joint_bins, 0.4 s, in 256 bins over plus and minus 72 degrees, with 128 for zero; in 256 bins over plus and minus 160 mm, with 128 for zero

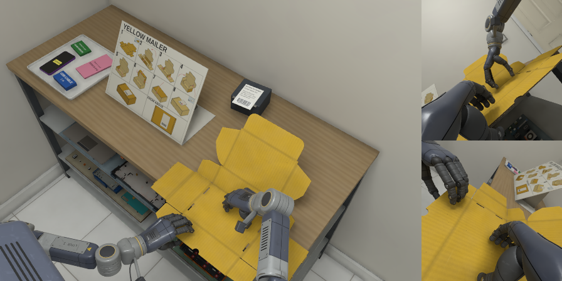R joints 18 82 -84 49 111 -67 -58, 608 -34 899, 0 1 -100, 15 99 1, 64, tips 15 7 124, 21 86 125, 4 86 126, -13 87 122, -27 89 109. L joints 73 41 -128 120 -42 -47 77, 459 58 878, 64 -20 -75, -71 23 -67, 47, tips 15 -16 125, 21 -78 125, 4 -78 125, -12 -78 122, -28 -80 109. Torso joints 530. Base. Camera 96 -355 2011, 48 40 -78, 64 -77 0

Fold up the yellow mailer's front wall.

125 124 129 121 127 128 122 170 128 128 128 128 128 128 128 128 128 128 128 128 128 128 128 123 127 135 124 133 131 126 122 128 128 128 128 128 128 128 128 128 128 128 128 128 128 128 129 128 128 128
